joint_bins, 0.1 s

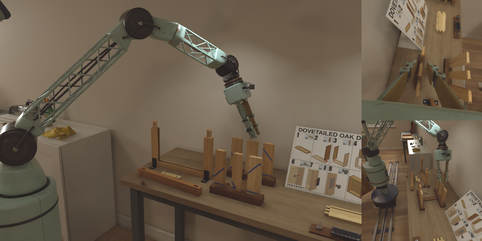R joints 35 44 74 -29 50 71, 776 -684 250, 0 -45 -89, -100 0 0, 36. Torso joints 26. Base. Camera -594 -1089 673, 83 49 -26, 51 -86 0

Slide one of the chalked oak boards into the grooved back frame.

128 130 129 127 126 131 53 128 128 128 128
